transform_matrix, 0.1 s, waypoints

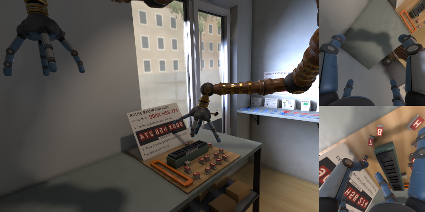R 691 -351 115, 25 16 -95, -35 93 6, 35, tips 0 -28 179, 146 0 157, 0 27 179, -145 0 158. L 763 340 534, 0 0 -100, 0 -100 0, 195, tips 0 110 179, 110 0 179, 0 -110 179, -110 0 179. Base. Camera 43 412 483, 78 -60 -18, -62 -78 -8
right matrix: -0.900 -0.355 0.254 0.691 -0.324 0.933 0.156 -0.351 -0.292 0.058 -0.955 0.115; gripper: 0.035; thumb: 0.000 -0.028 0.179; index: 0.146 0.000 0.157; middle: 0.000 0.027 0.179; ring: -0.145 0.000 0.158
left matrix: 1.000 0.000 -0.002 0.763 0.000 -1.000 0.001 0.340 -0.002 -0.001 -1.000 0.534; gripper: 0.195; thumb: 0.000 0.110 0.179; index: 0.110 0.000 0.179; middle: 0.000 -0.110 0.179; ring: -0.110 0.000 0.179
base: 0.000 0.000 0.000

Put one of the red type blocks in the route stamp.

right matrix: -0.982 0.134 0.134 0.688 0.136 0.991 0.009 -0.387 -0.132 0.027 -0.991 0.095; thumb: 0.000 -0.027 0.178
left matrix: 1.000 0.000 -0.001 0.763 0.000 -1.000 0.000 0.340 -0.001 0.000 -1.000 0.534
base: 0.000 0.000 0.001
